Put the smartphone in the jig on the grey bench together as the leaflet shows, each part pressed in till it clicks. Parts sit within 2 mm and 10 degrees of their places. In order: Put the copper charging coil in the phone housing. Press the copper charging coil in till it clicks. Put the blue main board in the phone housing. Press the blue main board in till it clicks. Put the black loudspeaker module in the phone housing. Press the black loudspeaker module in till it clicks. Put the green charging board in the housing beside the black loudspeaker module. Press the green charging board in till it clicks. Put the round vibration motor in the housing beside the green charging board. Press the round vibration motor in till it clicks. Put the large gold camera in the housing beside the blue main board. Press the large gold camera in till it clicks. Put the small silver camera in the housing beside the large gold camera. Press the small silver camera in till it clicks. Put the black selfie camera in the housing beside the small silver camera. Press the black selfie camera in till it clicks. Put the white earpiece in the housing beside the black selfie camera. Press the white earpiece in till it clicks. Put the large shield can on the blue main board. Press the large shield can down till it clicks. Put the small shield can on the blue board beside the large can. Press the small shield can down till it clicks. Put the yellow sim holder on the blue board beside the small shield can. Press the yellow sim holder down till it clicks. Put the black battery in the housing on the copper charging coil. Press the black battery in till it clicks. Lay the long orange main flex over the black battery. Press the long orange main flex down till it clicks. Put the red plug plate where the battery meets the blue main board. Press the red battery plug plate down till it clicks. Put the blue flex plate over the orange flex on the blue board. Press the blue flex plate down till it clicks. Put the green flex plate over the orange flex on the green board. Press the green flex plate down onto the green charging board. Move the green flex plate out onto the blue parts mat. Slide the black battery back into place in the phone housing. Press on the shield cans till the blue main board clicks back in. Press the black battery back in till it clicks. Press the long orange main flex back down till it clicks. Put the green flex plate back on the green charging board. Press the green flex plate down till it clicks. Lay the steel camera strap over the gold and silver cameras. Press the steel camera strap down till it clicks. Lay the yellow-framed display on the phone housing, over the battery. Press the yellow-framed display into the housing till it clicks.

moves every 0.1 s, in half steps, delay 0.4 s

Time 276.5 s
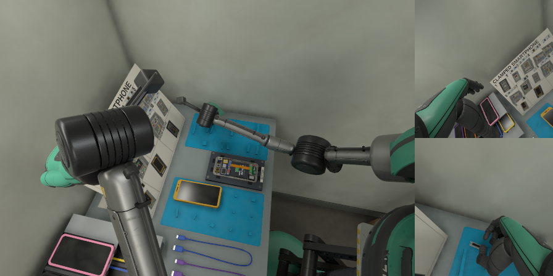C557 R497689390476597511544501590004t518533607i518561608m506544575r490540566l479540559e577651328 L457595288501600499593499464096t515512623i521394624m504394625r487393622l472396602e505595215

R493532504
R493530501
R497518500t500503500i500497500
R500508500t500505500i500495500
Ri500495500
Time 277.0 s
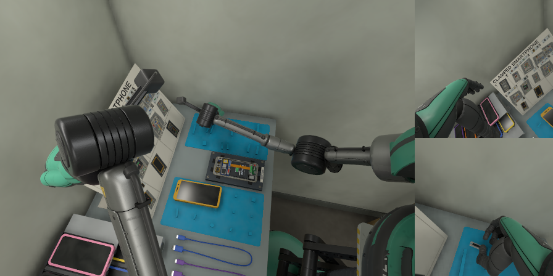C557 R497690390476597511544501590004t518533607i518561608m506544575r490540566l479540559e577651328 L457595288501600499593499464096t515512623i521394624m504394625r487393622l472396602e505595215

Ri501494500
Ri501494500
Rt500501500i501496499
Rt500499500i500499499
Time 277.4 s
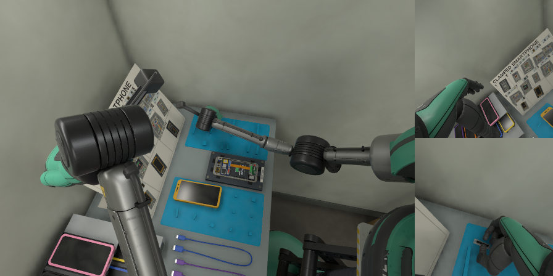C557 R496695390476596511544501590001t518535607i518558608m506544575r490540566l479540559e576650328 L457595288501600499593499464096t515512623i521394624m504394625r487393622l472396602e505595215

R500494500t500501499i500497498m500500499
R500484497500498500500t500502498i501495497m500500497r500500497l500500498
R504464489500488500500
R507452478500478500500t500504498m500500497r500500497l501500497
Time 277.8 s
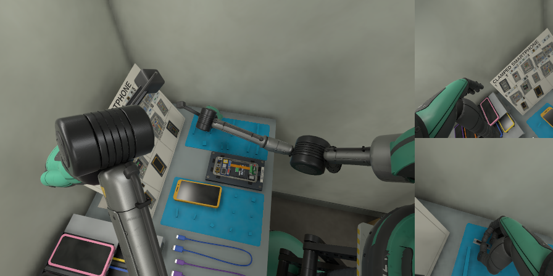C557 R496695390476596511544501590000t518538607i519553609m506544574r490540566l479540559e576650328 L457595288501600499593499464096t515512623i521394624m504394625r487393622l472396602e505595215

R509456462500462500500m500500497r500500497
R513470448500450500500m500500497r500500497l501501498
R516484443500444500500m500500497r500500497l500500498
R515494441500444500500e575526506
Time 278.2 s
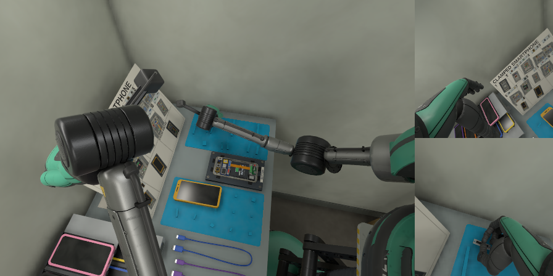C557 R496691390476596510541501591000t518537606i520552608m506544572r490540564l479540558e577651328 L457595288501600499593499464096t515512623i521394624m504394625r487393622l472396602e505595215

R513498443500444500500i500496498m500500497r500501498l500500498
R513500443500442500500
R513500443499442501500
R515500441499444501500m500501498r499501499l500501499
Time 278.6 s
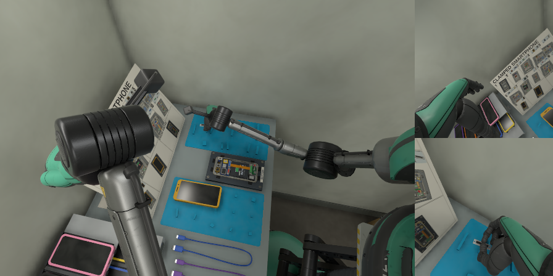C557 R499684379474596502509500600000t518537607i520552608m506544568r490540560l479540555e590658327 L457595288501600499593499464096t515512623i521394624m504394625r487393622l472396602e505595215

R513500443500444500500
R512500441500444500500
R512500441499444499500
R512500441497444500500
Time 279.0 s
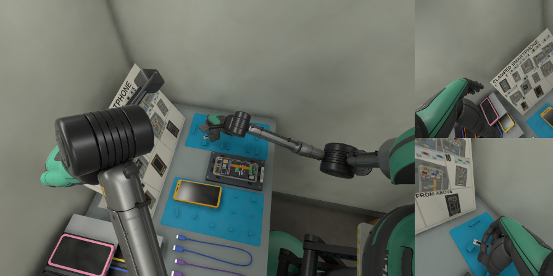C557 R502684367474596492468499595000t517537607i519552608m507544566r490541559l479540553e604661329 L457595288501600499593499464096t515512623i521394624m504394625r487393622l472396602e505595215

R513502443499444501500
R512502444499444501500
R510508448499450499500
R508510455499458499500
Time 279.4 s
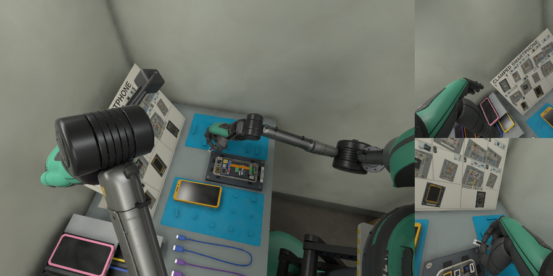C557 R505684354480597483433499574000t517537607i519552608m507545564r490542558l478541552e614661332 L457595288501600499593499464096t515512623i521394624m504394625r487393622l472396602e505595215

R506510471500470500500
R502508485499484501500
R502504493499494501500t501503498i500497499m500499501
Ri500498499m500499502r500500501l500500501
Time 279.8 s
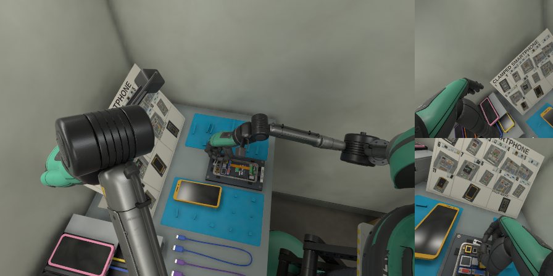C557 R508685342488597477409499542000t517537607i519552608m507545564r490542558l478541552e620658337 L457595288501600499593499464096t515512623i521394624m504394625r487393622l472396602e505595215

Rm500499503
Rr500500502l501499502
hold
hold
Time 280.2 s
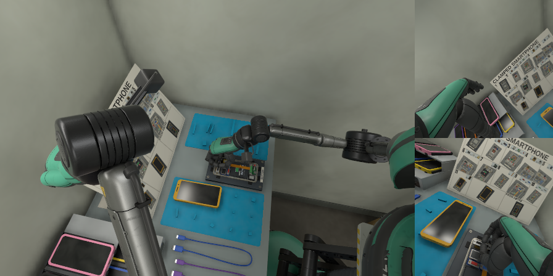C557 R509687337491596475404498529000t517537607i519552608m507545564r490542558l478541552e621657338 L457595288501600499593499464096t515512623i521394624m504394625r487393622l472396602e505595215

R501506501499508499500
R503510503499516499500
R501512501500512500500
R500508500t501502499m500500501
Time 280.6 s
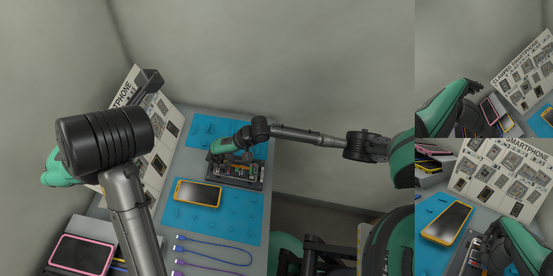C557 R509687337491596475404498529000t518537606i519552609m507544567r490541560l479540554e621657338 L457595288501600499593499464096t515512623i521394624m504394625r487393622l472396602e505595215

Rt500501500i500499500
Rt500499500i500501500m500500499
Rt500498500m500500499
Rt500497500i500502500
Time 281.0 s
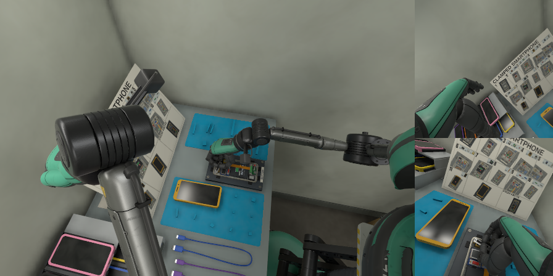C557 R509689338489596475407499536000t518537606i519552609m507544567r490541560l479540554e621658337 L457595288501600499593499464096t515512623i521394624m504394625r487393622l472396602e505595215

Rt500497500i500503500
Ri500504500
R500500500t500499500i499503500m500500501
Rt500501500i499504500m500500503r500500502l500500502
R500492500
